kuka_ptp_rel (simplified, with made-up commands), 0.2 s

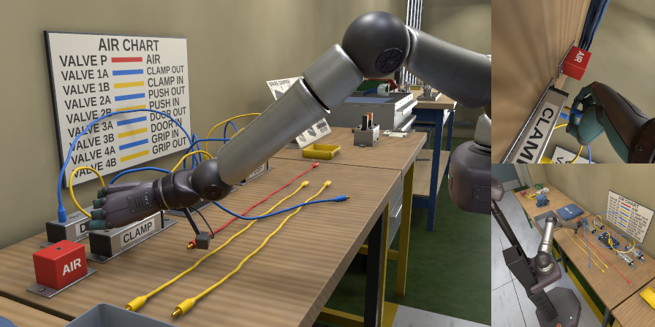R joints -52 74 -31 66 13 -27 -56, 739 403 68, 92 -20 -34, 22 98 1, 3, tips 16 34 106, 19 59 109, 7 46 62, -10 44 56, -22 42 51. Torso joints 719. Base. Camera 126 967 366, 45 -86 -24, -89 -46 -2

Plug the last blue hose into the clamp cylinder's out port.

PTP_REL {A1 -0.02, A2 0.33, A3 -0.06, A4 -0.29, A5 0.25, A6 0.01, A7 -0.07}
GRIP(0.0)
